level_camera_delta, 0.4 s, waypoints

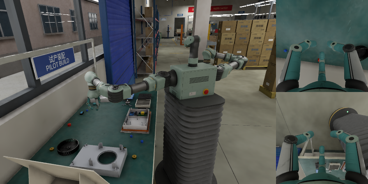R 626 497 1581, 0 100 0, -58 0 -81, 53, tips 0 -34 147, 30 17 147, -30 17 147. L -341 573 1168, 0 100 0, 58 0 -81, 34, tips 0 24 147, 22 -13 147, -22 -13 146. Base. Camera 1545, -1 36 93, 100 3 0

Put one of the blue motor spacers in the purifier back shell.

R499500500t500500500i500501501m500501501 L499501500500500500499t500500500i500500500m500500501 B503544373
